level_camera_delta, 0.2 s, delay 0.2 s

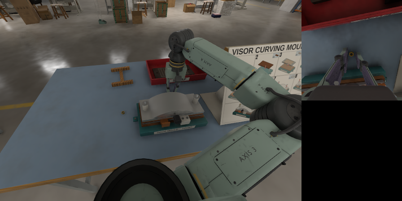R 109 410 441, 0 100 0, 100 0 -1, 22. Base. Head -10 48. Camera 1285, 0 74 67, 100 0 0

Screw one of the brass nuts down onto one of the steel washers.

R500506500500497500478 B500500500
